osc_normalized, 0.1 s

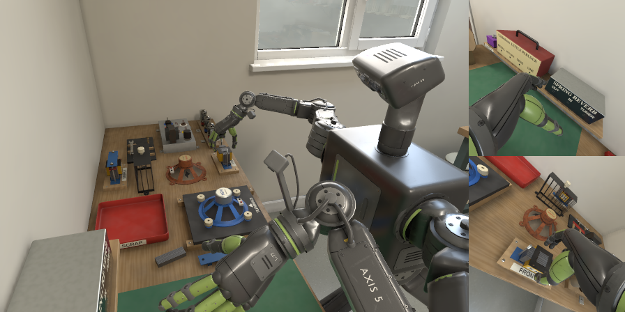R 239 -643 86, 0 0 -100, 100 0 0, 67, tips 15 6 124, 24 87 125, 6 88 125, -10 40 63, -22 39 59. L 498 171 323, 66 -51 -56, -61 -79 1, 96, tips 15 12 123, 21 -106 124, 4 -106 125, -13 -107 122, -28 -104 102. Base. Camera 529 489 698, -25 -84 -49, -96 28 2

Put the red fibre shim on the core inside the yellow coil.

[0.000, -0.001, 0.068, -0.106, -0.052, 0.001, -0.38, 0.000, 0.000, 0.000, 0.000, 0.000, 0.000, 0.000, 0.000, 0.000, 0.000, 0.000, 0.000, 0.000, 0.000, 0.000, 0.000, 0.000, 0.000, 0.000, 0.000, 0.000, -1.00, 0.000, 0.000, 0.000, 0.000, 0.000, 0.000, 0.000, 0.000, 0.000, 0.000, 0.000, 0.000, 0.000, 0.000, 0.000, 0.000, 0.000, 0.000]
